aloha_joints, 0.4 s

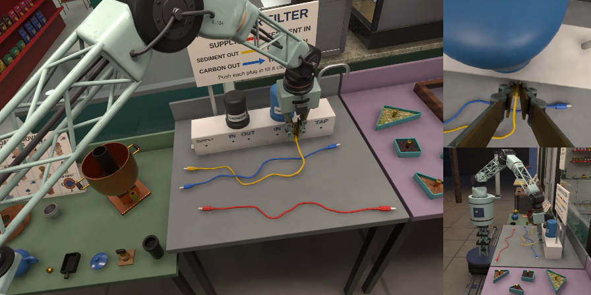R joints -40 63 68 8 43 -56, 793 673 67, 2 13 -99, 100 1 2, 14. Torso joints 216. Camera 597 -97 832, -7 70 -71, 99 -5 -15
[-0.691, 1.100, 1.191, 0.138, 0.757, -0.985, 0.08, 0.216]

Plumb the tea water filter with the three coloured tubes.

[-0.686, 1.105, 1.194, 0.105, 0.780, -0.969, 0.00, 0.216]
